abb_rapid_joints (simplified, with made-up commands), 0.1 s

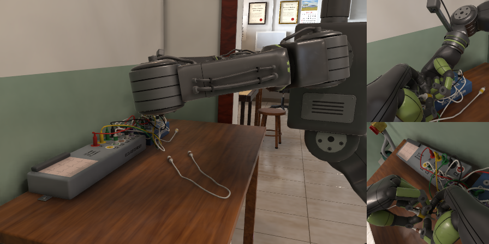R joints 83 26 -86 67 128 -72 21, 486 -8 130, -76 41 -50, 64 61 -46, 1, tips 17 35 106, 20 57 108, 6 45 63, -10 43 56, -22 41 51. L joints 80 39 -91 123 18 -57 105, 496 -5 144, 29 -51 -81, -92 7 -38, 2, tips 18 -32 108, 19 -54 110, 6 -45 65, -10 -42 56, -22 -41 51. Torso joints 336. Base. Camera 33 881 333, 40 -89 -23, -91 -41 1
T_ROB_R: MoveAbsJ [82.6,25.8,-85.6,67.0,128.2,-71.9,20.7], v10, fine, tool0;
T_ROB_R: g_MoveTo 0.7;
T_ROB_R: Set_thumb [17.0,35.2,105.8];
T_ROB_R: Set_index [19.6,56.5,108.1];
T_ROB_R: Set_middle [6.5,45.3,62.7];
T_ROB_R: Set_ring [-9.9,42.8,55.6];
T_ROB_R: Set_little [-21.9,41.5,50.8];
T_ROB_L: MoveAbsJ [79.6,39.1,-90.6,123.2,17.6,-57.5,105.1], v10, fine, tool0;
T_ROB_L: g_MoveTo 2.3;
T_ROB_L: Set_thumb [18.3,-32.4,107.7];
T_ROB_L: Set_index [18.7,-54.0,110.3];
T_ROB_L: Set_middle [6.5,-45.4,64.6];
T_ROB_L: Set_ring [-9.9,-42.3,56.1];
T_ROB_L: Set_little [-21.7,-41.3,51.2];
Set_torso [336.3];
Set_base [0.0,0.0,0.0];

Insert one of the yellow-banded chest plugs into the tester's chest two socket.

T_ROB_R: MoveAbsJ [82.7,25.8,-85.6,67.2,128.2,-71.8,20.8], v20, fine, tool0;
T_ROB_R: g_MoveTo 4.0;
T_ROB_R: Set_thumb [17.5,30.7,107.3];
T_ROB_R: Set_index [18.0,62.6,107.6];
T_ROB_R: Set_middle [6.5,43.7,69.8];
T_ROB_R: Set_ring [-9.9,40.2,62.3];
T_ROB_R: Set_little [-20.9,39.4,56.4];
T_ROB_L: MoveAbsJ [79.5,39.0,-90.6,123.1,17.5,-57.5,105.1], v10, fine, tool0;
T_ROB_L: g_MoveTo 0.0;
T_ROB_L: Set_thumb [20.3,-53.4,94.5];
T_ROB_L: Set_index [24.2,-31.1,92.1];
T_ROB_L: Set_middle [6.5,-45.1,63.2];
T_ROB_L: Set_ring [-9.9,-43.1,55.7];
T_ROB_L: Set_little [-20.9,-40.5,51.8];
Set_base [0.0,-0.1,0.0];
